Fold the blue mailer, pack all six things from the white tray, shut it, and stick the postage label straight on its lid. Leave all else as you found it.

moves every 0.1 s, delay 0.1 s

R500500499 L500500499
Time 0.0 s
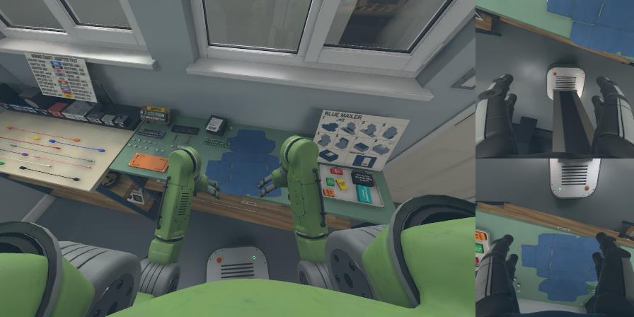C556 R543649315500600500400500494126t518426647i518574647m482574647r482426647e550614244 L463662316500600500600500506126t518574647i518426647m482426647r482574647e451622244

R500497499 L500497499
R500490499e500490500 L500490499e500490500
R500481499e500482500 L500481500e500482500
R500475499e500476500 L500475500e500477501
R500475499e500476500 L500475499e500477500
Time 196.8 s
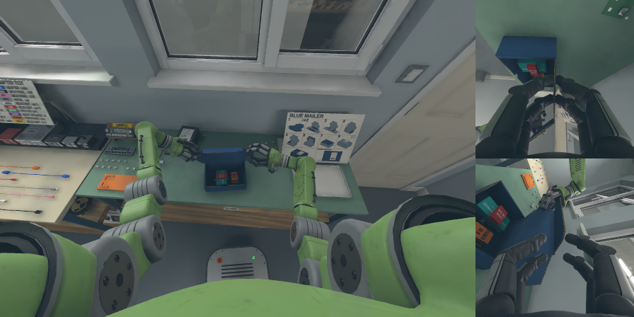C556 R518656364406512533497404527029t518480647i518525646m482522646r482479647e555633270 L448672374568573504494500600000t518507647i518493647m482493647r482507646e431618299

R518496505516484490500
R509499509522483490500
R505501509524482490500
R504501508524483490500
R504500507524483490500
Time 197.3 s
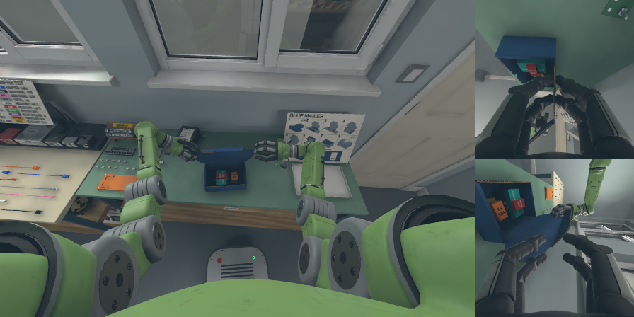C556 R525655366403521514479402498026t518479647i518521647m482522646r482479647e562628285 L448672374568573504494500600000t518507647i518493647m482493647r482507646e431618298

R503500507525483490500
R504500508525483490500
R504500508524484490500
R504500508524484489500
R503500507524484489500
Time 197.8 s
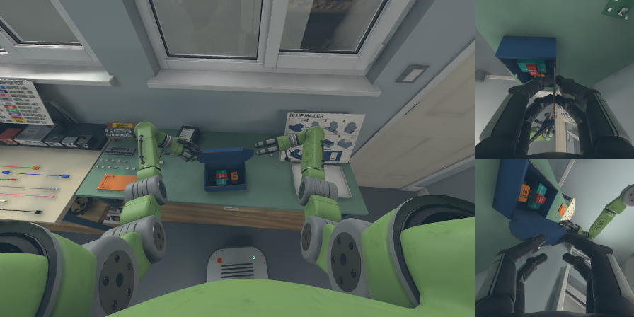C556 R528657370407537496471421446026t518479647i518521647m482522646r482479647e564622298 L448672374568573504494500600000t518507647i518493647m482493647r482507646e431619298

R503500507524483490500
R503501507524483490500
R503501507524484490500 Li500516493m500516492r500485492
R503501506524484490500
R503500506525484490500
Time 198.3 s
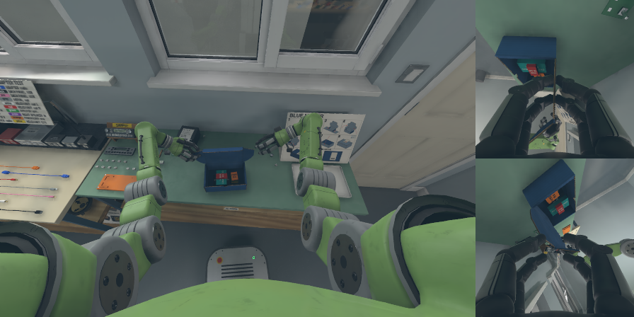C556 R530658375418557490482458411026t518479647i518521647m482522646r482479647e563618305 L448672373568573504494500600000t518507647i518493647m482493647r482507646e431619298

R503500506525483490500
R499505506523484491500
R493511505521486492500
R483519501514491494500
R477525498
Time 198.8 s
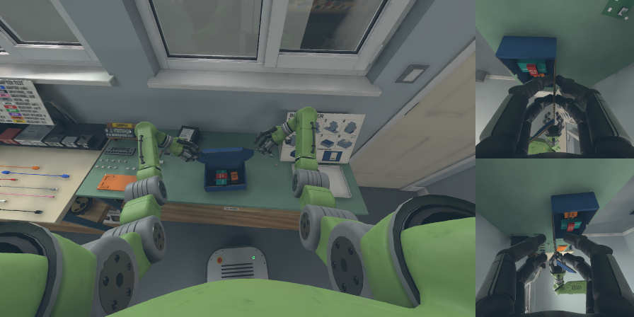C556 R529662378431572495505498400026t518479647i518521647m482522646r482479647e560620306 L448672373568573504494500600000t518506647i518493647m482493647r482507646e431619298

R476525497
R481520497
R490511497
hold
R500499499
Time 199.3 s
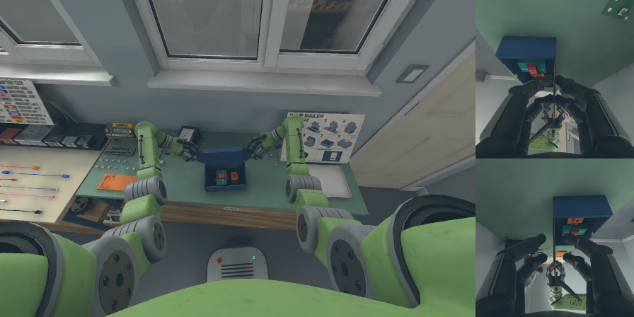C556 R520672378432573495506499400026t518479647i518521647m482521646r482479647e555625303 L448672373568573504494500600000t518506647i518493647m482493647r482507646e431619298

hold
Rt500503500i500496500m500498501r500503500
R500499498501500500500t500505500i500494500m500496501r500505500 L500499498501500500500
R500500498502500500500t500505500i500494500m500496500 L500499498502500500500
Rt500505500i500494500m500494500r500505500
Rt500505500i500494500m500494500r500505500
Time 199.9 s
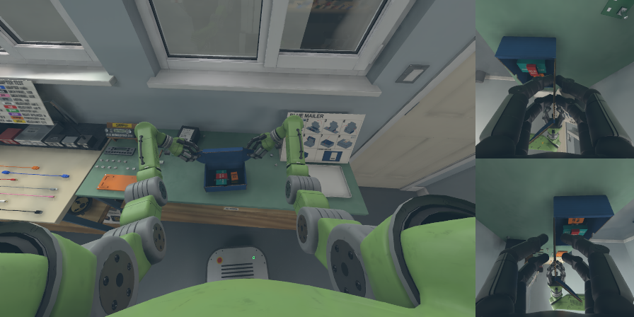C556 R520672378432573497506501400017t518484647i518516647m482519647r482483647e555625303 L448672373568573505494499600000t518506647i518493647m482493647r482507646e431619297

Rt500505500i500494500m500495500r500505500
Rt500505500i500494500m500494500r500505500
Rt500505500i500494500m500494500r500505500
R500499498500501500500t500505500i500494500m500494500r500505500 L500499499500499500500
R500499496500506500500t500501500i500498499m500494500r500505500 L500499496500494500500
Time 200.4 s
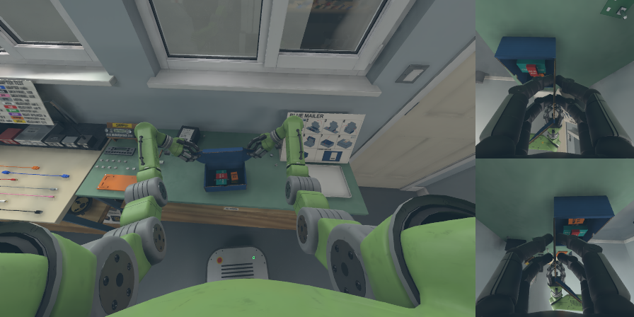C556 R520672378432573497506501400001t518491647i518509647m482510647r482490647e555626302 L448672373568573505494499600000t518506647i518493647m482493647r482507646e431619297

R500500493500512501500t500502499i500496498m500498499r500501499 L501499493500488499500
R499500489500520501500t500506497i500490495m500493496r500507496 L502500489500480499500
R498500485500528500500t500511495i500485493m500487493r500513494 L504500486500472499500
R496500483500534500500t500514493i500482491m500483491r500516492 L507500484500466499500
R494500483500538501500i500484492r500515493 L509500484500462499500
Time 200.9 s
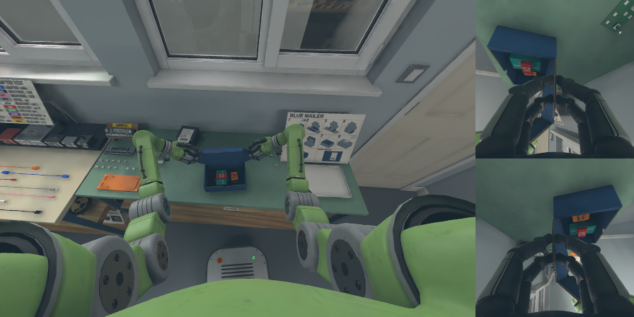C556 R519672375434573515479501402000t518491647i518506647m482507646r482493646e554634288 L448672371564573523468499595000t518507647i518493647m482493647r482507646e436628283

R491500484500539501500t500513494m500484492r500514494 L511500485501461499500
R489500486500540501500 L513500487501460499500
R487500488501540501500 L515501490500460499500
R486500490501539501500 L516501492500461499500
R485500492501538501500 L516501494501463499500
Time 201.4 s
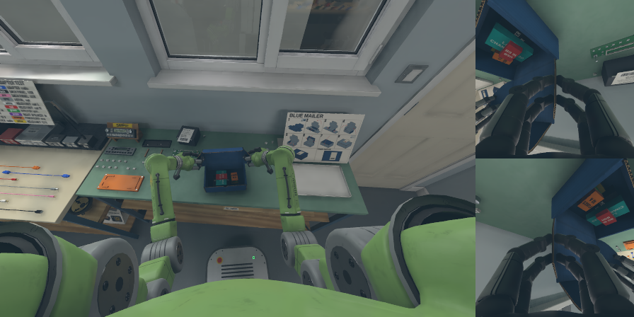C556 R516672370458573553422501437000t518492647i518505646m482507646r482493646e549643261 L452672366535573558415499553000t518507647i518493647m482493647r482507646e448638256

R485500495501535501500 L516501496501465499500
R486500497501531501500 L515500498501469499500
R488499498501527502500 L513500499502473500500
R491500496505519502500 L510501497505481500500
R495501493509511502500 L506502494509489500500
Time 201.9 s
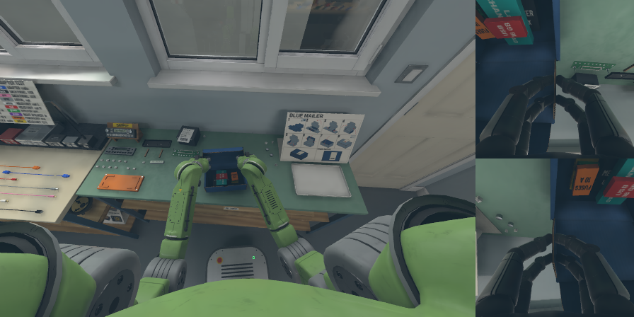C556 R510673367494573569400500491000t518492647i518505646m482507646r482493646e547643256 L458672364498573569400500497000t518507647i518493647m482493647r482507646e451638246

R499505487514505502500 L504506488515495500500
R501509483518502502500 L502509483519498501500t500487493i500515493
R501512481522501501500 L501513481522500502500
R501514482523500501500 L501515482523500502500
R500515485522500502500 L501516485522500501500
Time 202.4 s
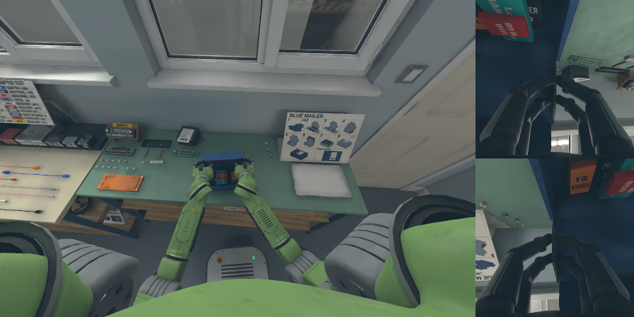C556 R510675362500553585400498502000t518492647i518505646m482508646r482494646e553645245 L459675359489553584401501486000t518507647i518493647m482493647r482507646e448640232

R500514489519500502500 L501515488519501501500
R500514491517500501500t500514493i500485493r500513493 L501515490517501501500
R500514492517500501500 L501516491517500501500
R500514492517499501500 L501516491517500501500
R500512492516499501500 L502513492515500501500
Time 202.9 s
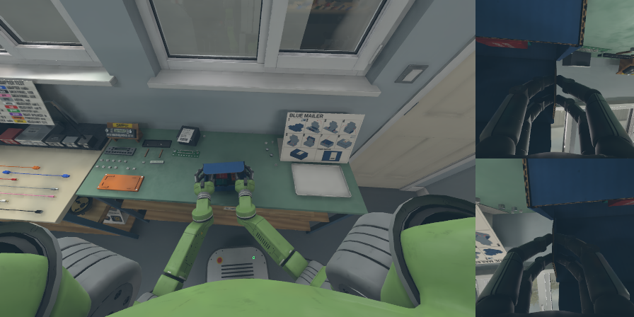C556 R510682357500522597400496501000t518492647i518506647m482508646r482494646e558646240 L460682354489522597401503487000t518507647i518494647m482493647r482507646e444644223

R500510494513500501500 L502511494513501501500
R499505496509500501500 L501507496509501500500
L501504498
hold
R500499500
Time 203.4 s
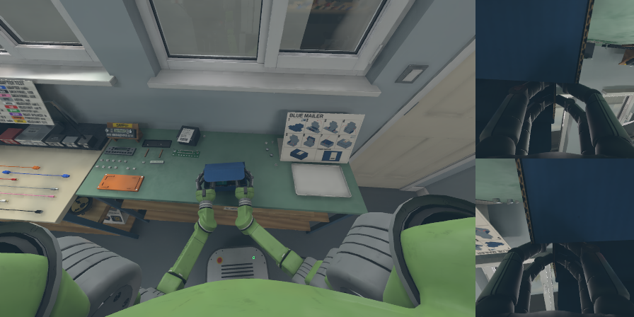C556 R510686354499504600400495499000t518492647i518506647m482507646r482493646e557647242 L460686351490504599401505489000t518507647i518493647m482493647r482507646e444646226

hold
Rt500512495i500486494m500486494
R501499499500498500500t500505498i500494498m500494498r500506498
R502499498500497498500t500499500i500500499m500501500r500499500
R502499497501496497500i500501500
R502499497501496497500t500499500i500502500m500501500r500499500
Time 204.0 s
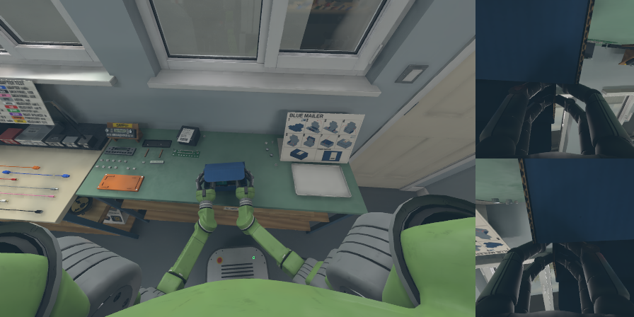C556 R510686354497504600400496497000t518491647i518506647m482508647r482492647e557647241 L460686351489504599401505489000t518507647i518493647m482493647r482507646e444646226

R503499487t500499499i500502500m500502499r500499499
R503498473500499499500t500497500i500504500m500504500r500497500
R503498455t500491499i500511500m500510500r500490500
R504497443t500486499i500516500m500514500r500485500
R502492449496503507500t500484500i500518500m500518500r500482500
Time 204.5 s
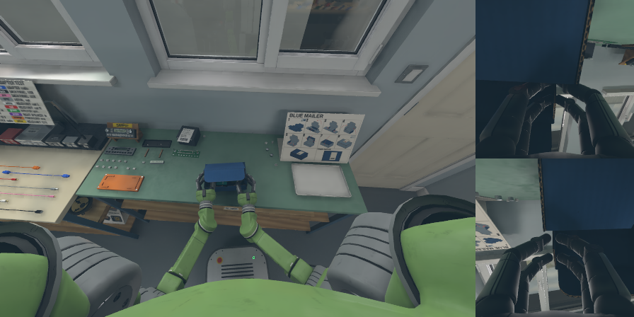C556 R511685344493504600400500493010t518486647i518511647m482512646r482487646e565645236 L460686351490504599401505489000t518507647i518493647m482493647r482507646e444646226

R498485467490506515500i500513500m500513500r500488500
R492480484485509521500
R490479492483510523500
R489478496483510524500
R490477497483510525500
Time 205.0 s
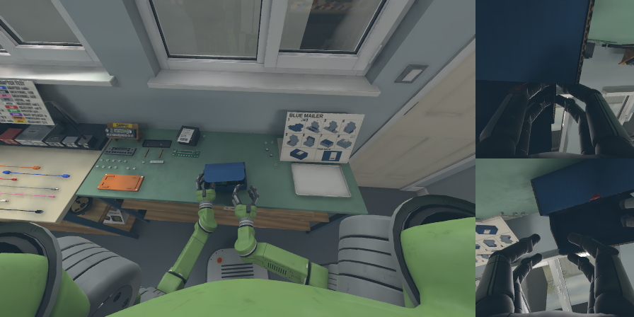C556 R509679328501521598404474507043t518470647i518529647m482530646r482470647e577642239 L460686351489504599401505489000t518507647i518493647m482493647r482507646e444646226

R491477497483510524500
R491477497483510524500
R491477498483510524500
R491478498483510524500
R488480503482511521500
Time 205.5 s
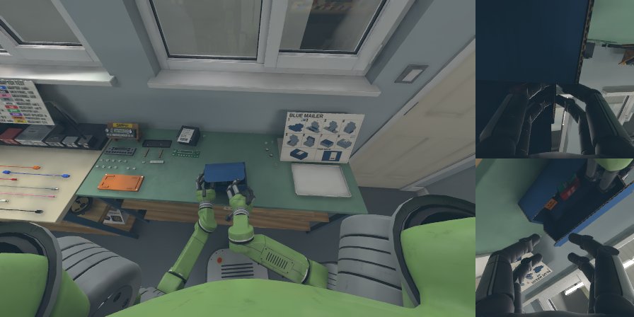C556 R505668326501550586427442535044t518470647i518530647m482530646r482470647e573642239 L460686351489504599401505489000t518507647i518493647m482493647r482507646e444646226

R484484509479512518500
R479489517477514514500
R475495524475515509500
R472497529474515506500
R472497531473515506500
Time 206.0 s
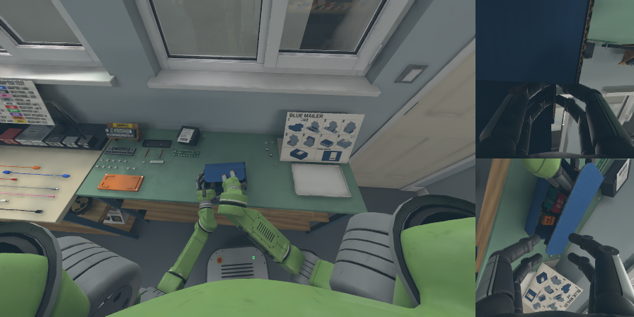C556 R496662332500578562457444571044t518470647i518530647m482530646r482470647e551644249 L460686352489504599401505489000t518507647i518493647m482493647r482507646e444646226

R472497531473515506500
R473497531473515506500
R475498528475514506500
R479501525478513505500
R486509516484509504500
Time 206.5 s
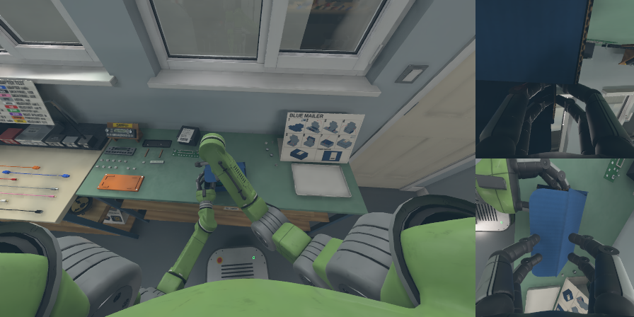C556 R482661346502598520485480597044t518470647i518530647m482530646r482470647e526630279 L461686351489504599401505489000t518507647i518493647m482493647r482507646e444646226

R493517507492504502500
R498518499
R501509497500500501500
R501502498
hold
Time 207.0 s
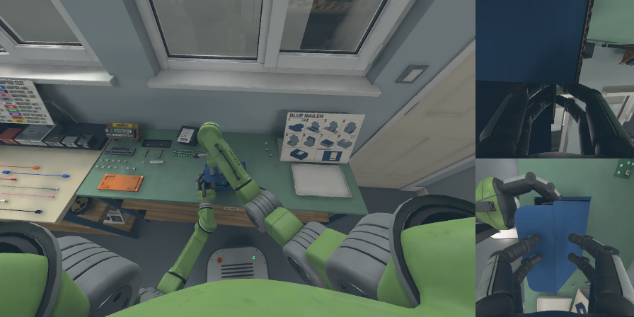C556 R478667350500600505493495600044t518470647i518530647m482530646r482470646e522625287 L461686351490504599401505489000t518507647i518493647m482493647r482507646e444646225

Lt500488494i500513494m500515493r500487494
L500499498500500501500t500494497i500506497m500507497r500494497
L499498497499501502500t500501500i500499500m500499500r500501500
L498497497499504504500t500501500
L498497497499506506500t500501500i500498500m500499500r500501500
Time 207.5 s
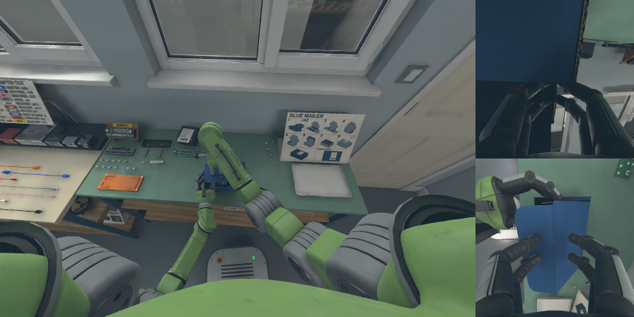C556 R478667350500600505493495600044t518470647i518530647m482530646r482470646e522626287 L460686351491505599400503490001t518509647i518492647m482492647r482508646e444645225

L499498488t500501500i500498500m500498500r500502500
L501498474t500503500i500496500m500496500r500504500
L499498464496498498500t500509499i500490499m500491499r500510500
L494496464490494496500t500513499i500486499m500487499r500515500
Rr500499501 L488497476484491495500t500515500i500484500m500485500r500516501
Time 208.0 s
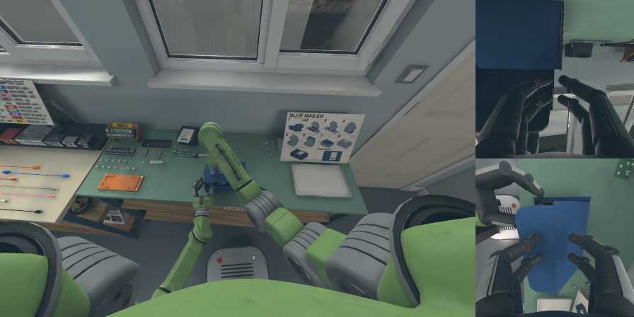C556 R478667350499600505493495600044t518470647i518530647m482530646r482471646e522626287 L459685340493509599400500493014t518515647i518485646m482485646r482515646e441643216

L484499491481490494500t500510500r500510500
L483499501480490494500r500505500
L483499504478490493500i500498500
L482499504476489493500
L480499505475488492500
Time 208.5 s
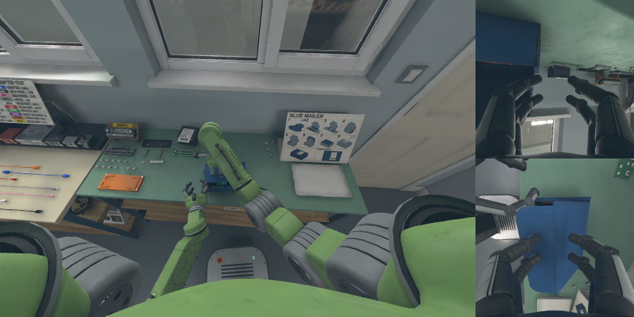C556 R478667351500600505493495600044t518470647i518530647m482530646r482469647e522625288 L450685337479544587403505475040t518528647i518472647m482473647r482528646e440639210

L478501505471487491500
L477501506470489491500
L481501508475503494500
Rr500500499 L486501509483519496500
Rr500501499 L493502509492530498500
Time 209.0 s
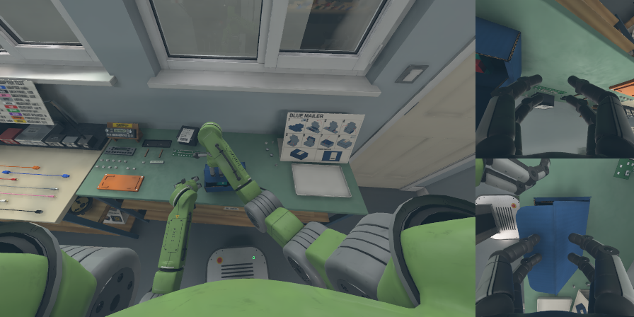C556 R478667351499600505493495600044t518470647i518530647m482530646r482469647e522626287 L439687340480580557406501465040t518528647i518472647m482472647r482528646e450641225

L497502509498535499500
L499502508502537499500
L500502509503537499500
L500502510503537499500
L500502511502537499500
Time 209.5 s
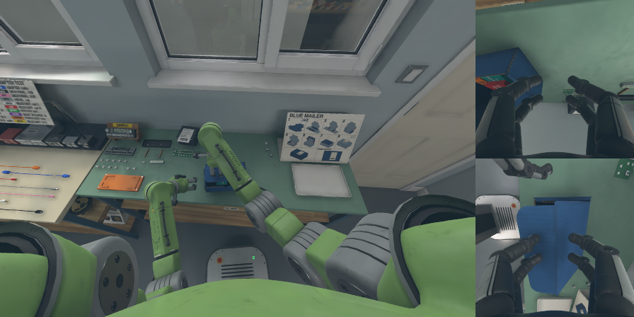C556 R478667351499600505493495600044t518470647i518530647m482530646r482470646e522626287 L438689345518581557404503527040t518528647i518472647m482472647r482528646e454642236

L500501511502537499500
L501501510502537499500
L501502510502537499500
Rr500501501 L501502511502537499500
L500501511502536499500
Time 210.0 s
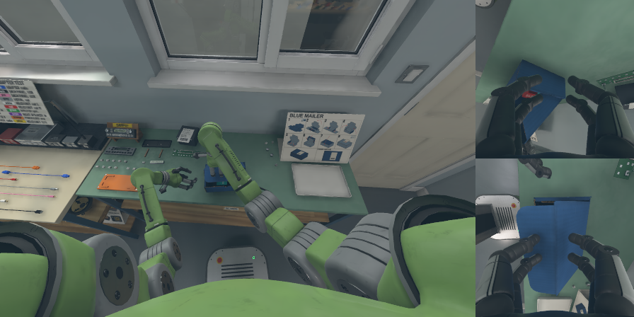C556 R478667350500600505493495600044t518470647i518530647m482530646r482470646e522626287 L439690350551578536441502580040t518528647i518472647m482472647r482528646e445642256

L501501510501535499500
L501501509501530500500
L501500507501522500500
L502499503501512500500
hold
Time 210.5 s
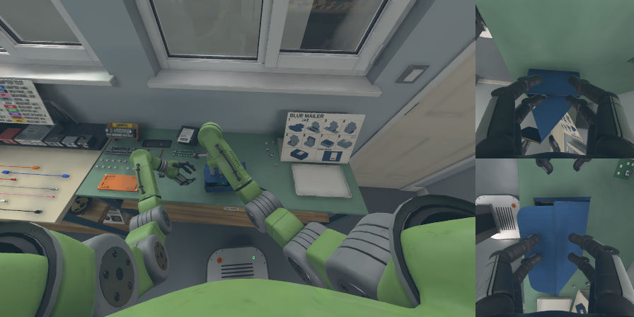C556 R478667350500600505493495600044t518470647i518530647m482530646r482470647e522626286 L440691354564576508488500599040t518528647i518472647m482472647r482528646e434634279

hold
hold
hold
hold
L501500500
Rr500499499
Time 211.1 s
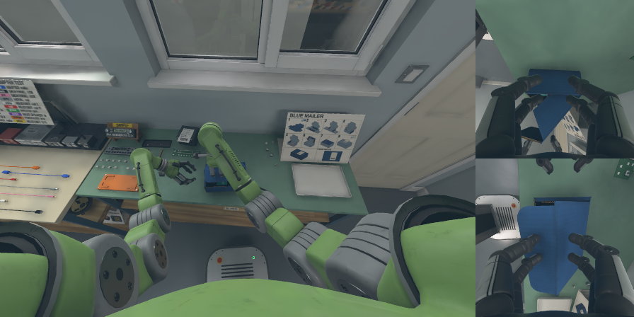C556 R478667350500600505493495600044t518470647i518530647m482530646r482471647e522626287 L440691354564576507490500599040t518528647i518472647m482472647r482528646e433634280

hold
hold
Lt500504501i500496501m500496501r500504501
Lt500523502i500477502m500477502r500523502
Lt500548496i500450496m500450496r500550496
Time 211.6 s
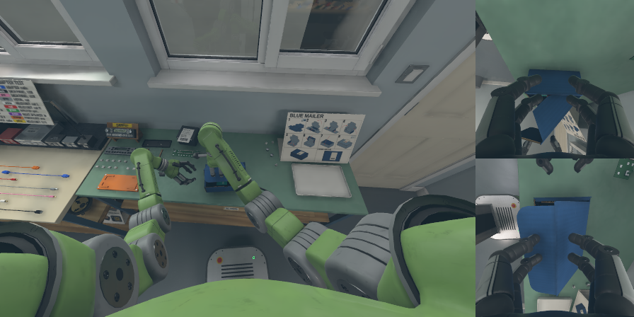C556 R478667350500600505493495600044t518470647i518530647m482530646r482470646e522626287 L440691354564576507489500599045t518531647i518470647m482470647r482530647e433634280

Lt500559484i500438485m500437484r500562485
Rr500499501 Lt500547480i500448479m500448479r500552479
Lt500526484
Lt500512492
Lt500509493r500504497
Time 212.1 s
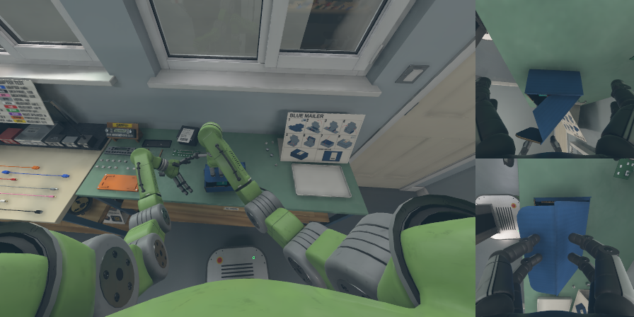C556 R478667350500600505493495600044t518470647i518530647m482530646r482470646e522626287 L440691354564576507489500599126t518592635i518400630m482399630r482600630e433634280

Lt500507494i500499499
Lt500501498
hold
L506500499t500495503i500505503m500505503r500495503
L518503501i500506504m500506504r500494504
L530506502t500496504i500506504m500506504r500494504
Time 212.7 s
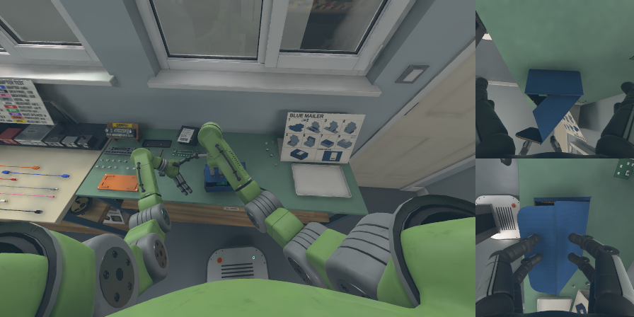C556 R478667350500600505493495600044t518470647i518530647m482530646r482470646e522626287 L440691354564576507489500599126t518600628i518400630m482399629r482601629e434634280

L539510502t500499501i500501501m500501501r500499501
L539513503t500496503i500506504m500506504r500494504
L531517502t500498501i500499500m500500499r500500499
L522518501500500500500t500495503i500504503m500505503r500495503
L517518501t501500500i500498498m500499499r500501499
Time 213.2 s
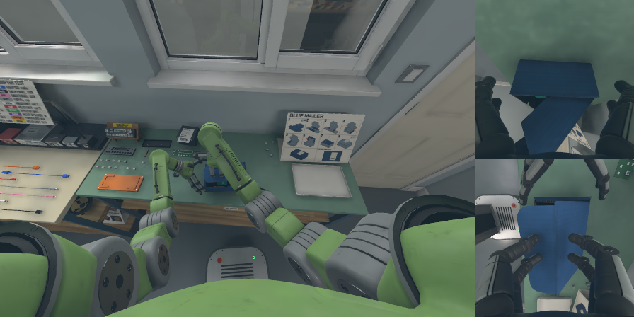C556 R478667350500600505493495600044t518470647i518530647m482530646r482470647e522626287 L457697356564577507490500599126t518594633i518406635m482406634r482594634e440636279

L513515501t500500501i500501500m500503502r500497502
L508508500t500496503i500505503m500508505r500492505
Lt500501500i500500499m500499500r500501500
Li500499499m500497498r500503498
Lt500503498m500496497r500504497
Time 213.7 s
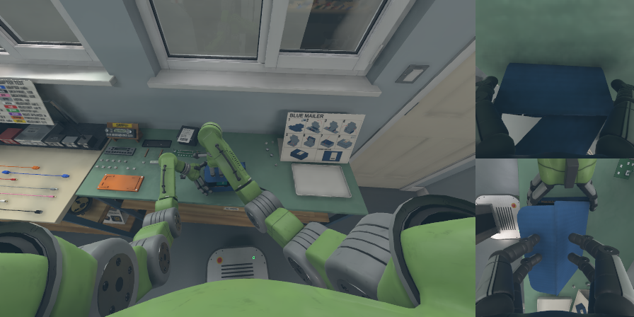C556 R478667350500600505493495600044t518470647i518530647m482530646r482470647e522626287 L462703356564577506490500599126t518591635i518409636m482410636r482591636e442637279

hold
Lt500496503i500501501m500500499r500499500
Lt500491507i500507505m500507505r500493505
Lt500487510i500511508m500512509r500488509
Lt500487508i500510507m500512508r500489508
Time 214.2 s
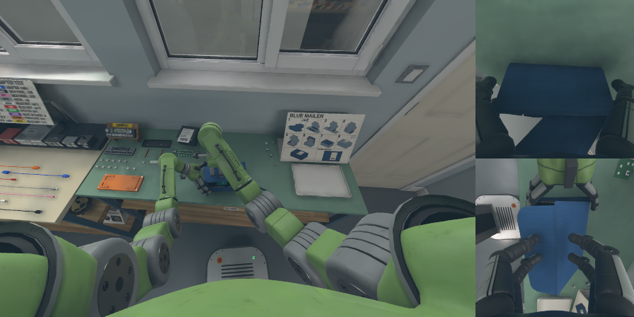C556 R478667350500600505493495600044t518470647i518530647m482530646r482470647e522626287 L462704356564577507490500599126t518590637i518408635m482408635r482592635e442637279

Lt500488506i500512507m500500499r500500499
Lt500499499i500504501m500505502r500494503
Lt500497501i500508503m500510505r500488506
Lt500493503i500512505m500516508r500483508
Lt500491504i500513505m500516507r500483508
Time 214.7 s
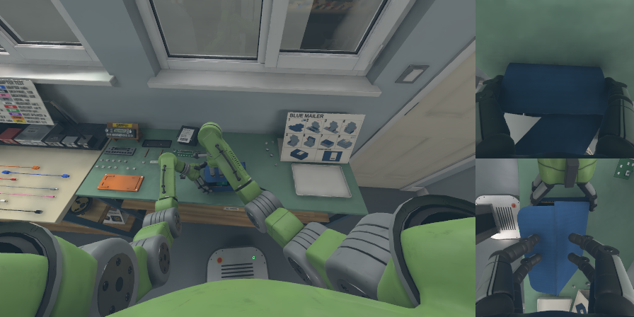C556 R478667350500600505493495600044t518470647i518530647m482530646r482470647e522626287 L462703356564577507490500599126t518581642i518418641m482415639r482587638e442637279

Li500511505m500514506
Lm500513506r500486507
Rr500501500 Lt500491504
Lm500512506
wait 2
R501502499 L502501498
R502504498
R502507497
R502510497
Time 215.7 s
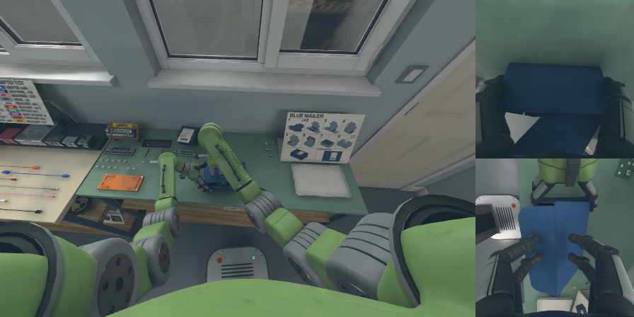C556 R478668350500600505493495600044t518470647i518530647m482530646r482470647e522626287 L462703356564577507490500599126t519580643i518419642m482416640r482585639e442637279

R502512496501500500500
R502512496503500500500
R501512495511500501500
R501512494520500502500
R502513492527500502500
